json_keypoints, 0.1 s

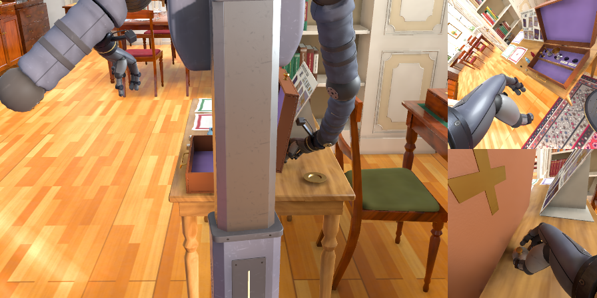R 504 -249 30, 9 67 -73, 99 -11 2, 19, tips 15 23 124, 15 70 126, 6 43 74, -10 40 66, -21 39 59. L 331 268 377, 0 0 -100, -86 51 0, 52, tips 15 -13 125, 23 -81 126, 6 -80 125, -10 -40 66, -22 -39 59. Base. Camera -1038 172 742, 91 -13 -39, -14 -99 -2
{"right": {"points": [493.1, -330.0, 117.9, 484.9, -247.0, 29.5, 523.3, -251.3, 30.3], "thumb": [15.1, 23.1, 124.1], "index": [15.4, 70.2, 125.5], "middle": [6.3, 43.3, 74.3], "ring": [-9.6, 39.8, 66.1], "little": [-20.7, 38.8, 59.4]}, "left": {"points": [331.3, 268.4, 496.7, 299.9, 286.7, 376.8, 361.9, 250.0, 376.6], "thumb": [15.4, -13.5, 124.7], "index": [23.3, -80.7, 125.9], "middle": [6.2, -80.4, 125.2], "ring": [-9.8, -40.3, 65.6], "little": [-21.6, -38.6, 59.0]}, "base": [0.0, 0.0, 0.000]}

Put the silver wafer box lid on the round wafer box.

{"right": {"points": [493.4, -330.2, 117.7, 485.1, -247.1, 29.4, 523.6, -251.4, 30.2], "thumb": [15.2, 23.4, 124.3], "index": [15.4, 69.8, 125.5], "middle": [6.0, 43.5, 74.6], "ring": [-9.7, 39.7, 66.0], "little": [-21.0, 39.2, 59.0]}, "left": {"points": [331.3, 268.4, 496.7, 299.9, 286.8, 376.8, 361.9, 250.0, 376.6], "thumb": [15.4, -13.6, 124.7], "middle": [6.3, -80.7, 125.1], "little": [-21.4, -38.6, 59.1]}}
